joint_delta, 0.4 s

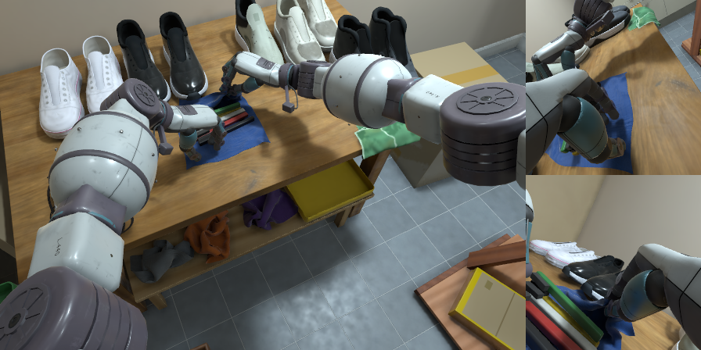R joints 81 4 -100 12 27 34 66, 1021 -24 816, 44 48 -76, 65 41 64, 0, tips 21 47 155, 30 62 155, 6 60 155. L joints 77 22 -69 47 102 -56 -67, 865 100 790, 1 -6 -100, -28 96 -6, 35, tips 21 -30 153, 30 -86 155, 6 -86 155. Torso joints 520. Base. Camera 310 220 1495, 50 -25 -83, -43 -90 1

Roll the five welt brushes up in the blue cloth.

R498487495472496513511500t502521493i499491496m500496498 L498485504470503489474499t500499501i500500500m500500500
